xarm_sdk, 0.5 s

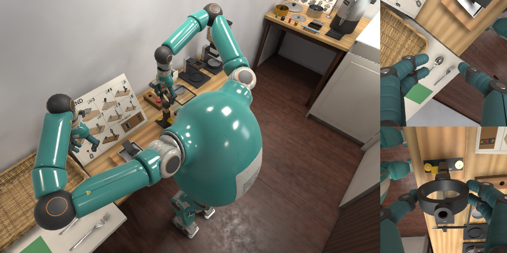R 311 -46 261, 0 0 -100, 100 -1 0, 68, tips 0 -44 145, 12 41 147, -12 42 146. L 295 383 303, 1 0 -100, -79 -61 0, 44, tips 0 31 146, 12 -30 147, -12 -30 147. Base. Camera -299 487 1059, 40 -48 -79, -73 -68 4
right.set_servo_cartesian([311.0, -46.1, 261.3, -179.9, -0.1, 89.6])
right.set_gripper_position(462)
right.move_thumb(0.0, -44.0, 145.2)
right.move_index(11.5, 41.3, 146.6)
right.move_middle(-11.5, 41.9, 146.5)
left.set_servo_cartesian([294.7, 383.3, 303.3, -179.8, -0.4, -52.5])
left.set_gripper_position(297)
left.move_thumb(0.0, 31.1, 145.6)
left.move_index(11.5, -30.2, 146.5)
left.move_middle(-11.5, -30.1, 146.7)
base.move(0.0, 0.0, 0.0)

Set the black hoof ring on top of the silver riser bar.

right.set_servo_cartesian([311.1, -46.0, 264.0, -180.0, -0.1, 89.5])
right.set_gripper_position(512)
right.move_thumb(0.0, -48.3, 144.9)
right.move_index(11.5, 45.6, 146.5)
right.move_middle(-11.5, 46.2, 146.5)
left.set_servo_cartesian([294.5, 383.3, 303.4, -179.8, -0.4, -52.5])
left.set_gripper_position(296)
left.move_thumb(0.0, 31.0, 145.7)
left.move_index(11.5, -30.4, 146.5)
left.move_middle(-11.5, -30.0, 147.0)
